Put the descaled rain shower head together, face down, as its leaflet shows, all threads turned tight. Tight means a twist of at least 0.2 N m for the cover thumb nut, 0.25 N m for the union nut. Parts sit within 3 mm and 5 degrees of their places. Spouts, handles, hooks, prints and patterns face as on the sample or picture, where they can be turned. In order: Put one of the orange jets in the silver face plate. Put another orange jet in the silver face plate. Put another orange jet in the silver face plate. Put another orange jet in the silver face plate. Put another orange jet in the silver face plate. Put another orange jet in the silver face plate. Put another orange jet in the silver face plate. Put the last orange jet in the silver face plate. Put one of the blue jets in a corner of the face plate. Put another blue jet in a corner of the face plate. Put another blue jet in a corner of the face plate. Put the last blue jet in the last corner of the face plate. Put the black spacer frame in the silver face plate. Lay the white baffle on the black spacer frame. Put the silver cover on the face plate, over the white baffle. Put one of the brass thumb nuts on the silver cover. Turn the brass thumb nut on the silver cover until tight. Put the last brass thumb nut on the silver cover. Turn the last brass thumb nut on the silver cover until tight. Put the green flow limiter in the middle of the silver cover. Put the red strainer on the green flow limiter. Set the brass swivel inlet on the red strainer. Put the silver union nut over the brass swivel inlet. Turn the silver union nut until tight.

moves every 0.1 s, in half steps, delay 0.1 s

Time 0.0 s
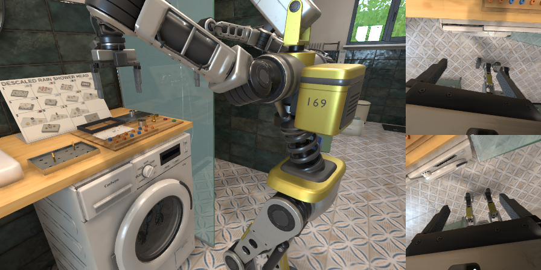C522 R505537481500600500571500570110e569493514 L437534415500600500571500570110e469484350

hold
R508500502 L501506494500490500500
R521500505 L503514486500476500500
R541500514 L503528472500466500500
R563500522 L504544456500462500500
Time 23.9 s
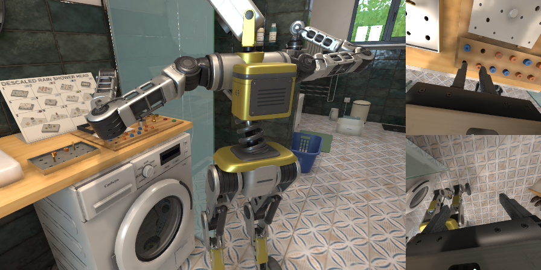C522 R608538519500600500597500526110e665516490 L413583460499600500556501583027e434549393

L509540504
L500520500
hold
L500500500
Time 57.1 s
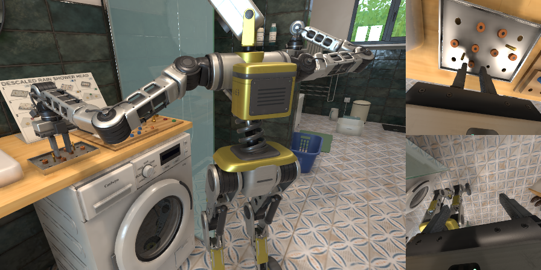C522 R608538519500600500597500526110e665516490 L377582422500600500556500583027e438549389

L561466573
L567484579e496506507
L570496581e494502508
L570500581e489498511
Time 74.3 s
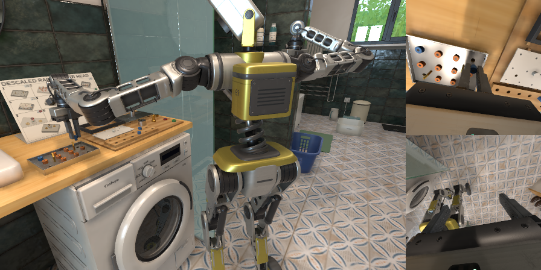C522 R608538519500600500597500526110e665516490 L371584449500600500556500583014e425541402

hold
hold
hold
L500510500
L500522500
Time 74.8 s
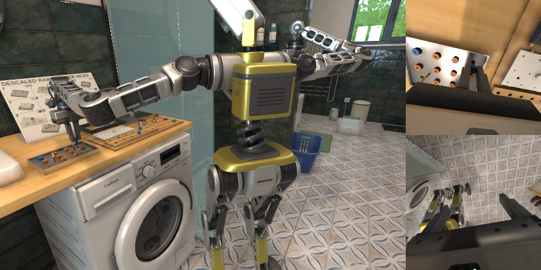C522 R608538519500600500597500526110e665516490 L371585449500600500556500583014e425541402

L499528498
L498526501
L500522500
L500518500
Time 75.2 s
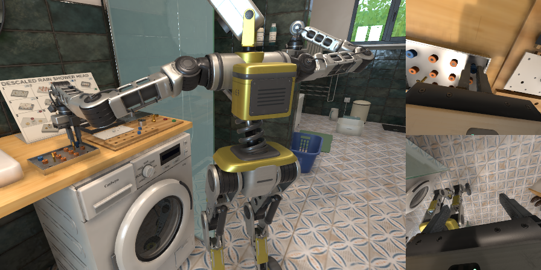C522 R608538519500600500597500526110e665516490 L371591449500600500556500583014e425543402

hold
hold
hold
L500502500500500500513
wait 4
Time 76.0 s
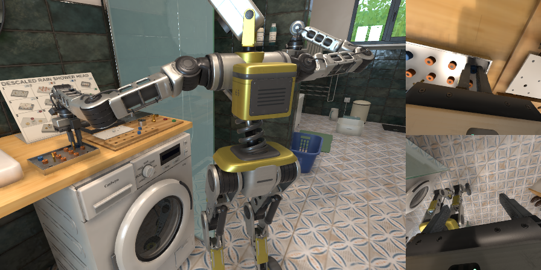C522 R608538519500600500597500526110e665516490 L371592449500600500556500583014e425543402

hold
hold
hold
L498492501
L498478501
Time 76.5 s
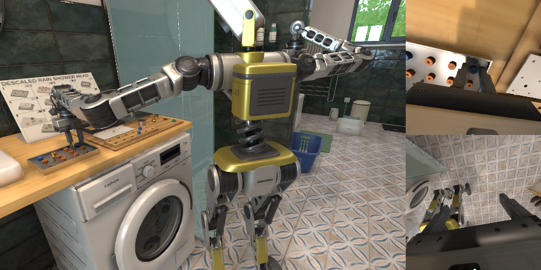C522 R608538519500600500597500526110e665516490 L371593449500600500556500583027e425543402

L507458504
L521438509
L543436520
L565448534e504498493
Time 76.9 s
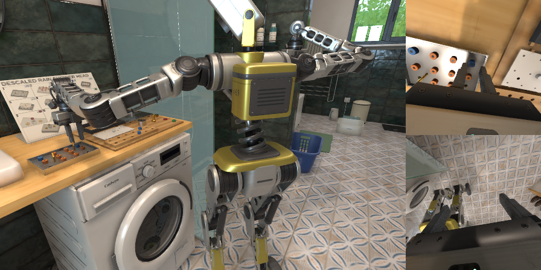C522 R608538519500600500597500526110e665516490 L372584450500600500556500583027e425542402

L584466543e506502492
L594482547e507508494
L596494547e504510499
L596500549e501506502
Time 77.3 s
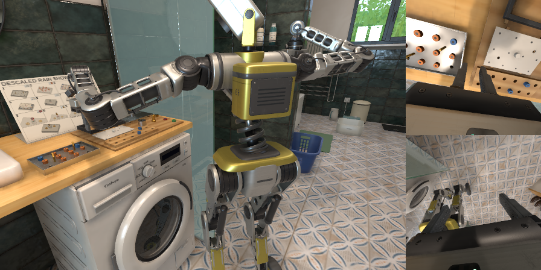C522 R608538519500600500597500526110e665516490 L391576459499600500556501583027e427544400

L596502549
L597504550
L594512549
L592522548
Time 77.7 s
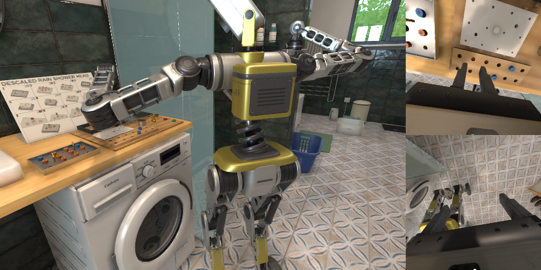C522 R608538519500600500597500526110e665516490 L409576468499600500556501583027e426544402

L577538541
L555554528e489482511
L531556516
L512544507
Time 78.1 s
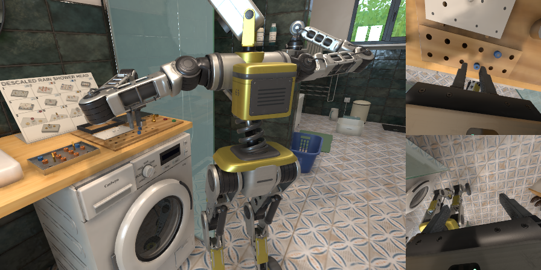C522 R608538519500600500597500526110e665516490 L425584476499600500556501583027e423541405

L502526501
hold
hold
L500500500
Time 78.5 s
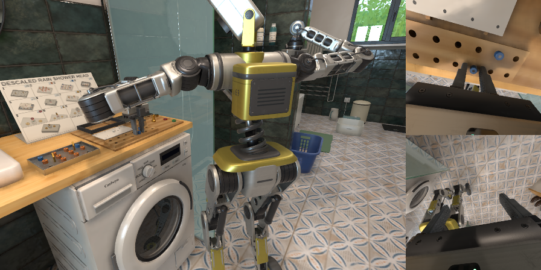C522 R608538519500600500597500526110e665516490 L426590477500600500556500583027e423540405

hold
L500500500500500500473
hold
hold
hold
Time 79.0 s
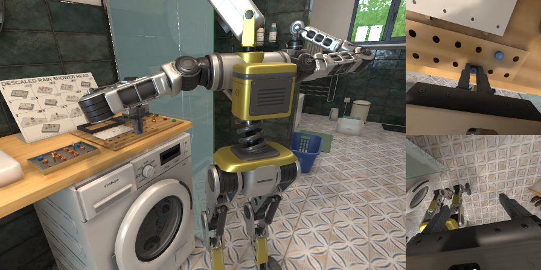C522 R608538519500600500597500526110e665516490 L426590477500600500556500583014e423540405

L500494500
L500480500
L497462495
L485442483
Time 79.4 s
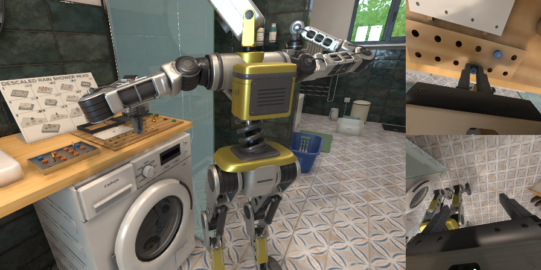C522 R608538519500600500597500526110e665516490 L426586477500600500556500583014e423541405

L469440463
L451452443
L439472427
L433486423e537522459
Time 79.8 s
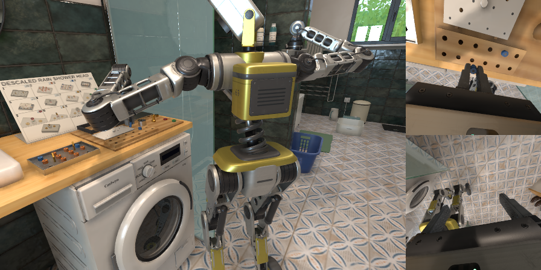C522 R608538519500600500597500526110e665516490 L417575466500600501556499583014e428547399

L431496421e535514461
L430500419e532510466
L430502419e528506472
L430502419e522500475
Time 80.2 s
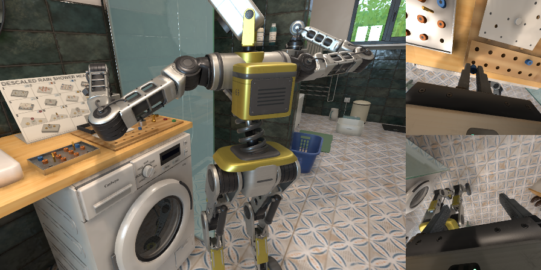C522 R608538519500600500597500526110e665516490 L404575451501600501556499583014e434549393

L431502421e517496479
L431502421
L430500419
L429500420
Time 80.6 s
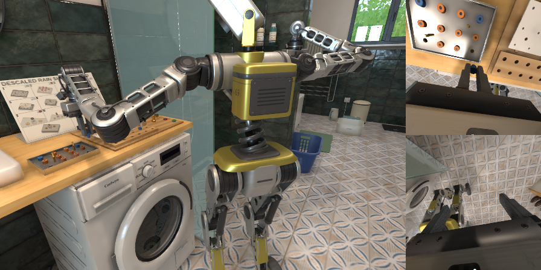C522 R608538519500600500597500526110e665516490 L388575432501600501556499583014e438548389

L429504422
L431510421
L437522428
L446538438
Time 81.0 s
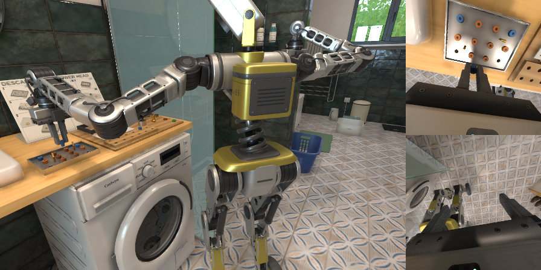C522 R608538519500600500597500526110e665516490 L374577416501600501556499583014e436545388

L459544457
L480540479
L492526494
L498512499
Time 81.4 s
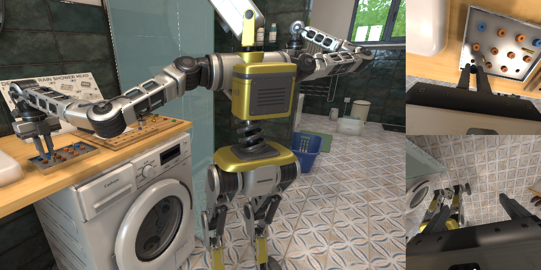C522 R608538519500600500597500526110e665516490 L369584410500600500556500583014e436545389

hold
hold
L500500500
L500506500
L500518500e501500498
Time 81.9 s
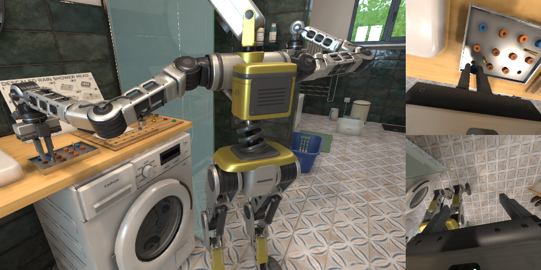C522 R608538519500600500597500526110e665516490 L369585410500600500556500583014e436546389

L498526501e503500497
L498526501
L500524500
L500520500
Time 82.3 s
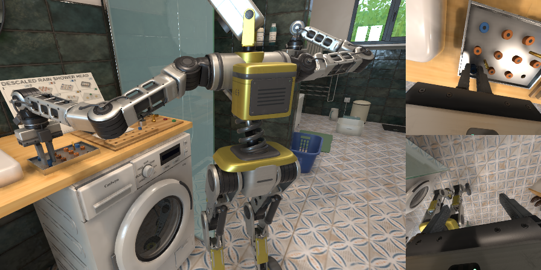C522 R608538519500600500597500526110e665516490 L368591410500600500556500583014e437546389

L500514500
hold
hold
L500502500500500500513
hold
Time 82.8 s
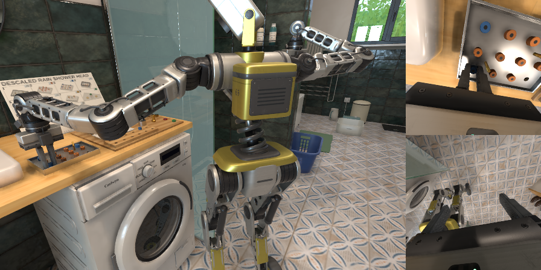C522 R608538519500600500597500526110e665516490 L368592410500600500556500583014e437547389

hold
hold
L500496500
L500484500
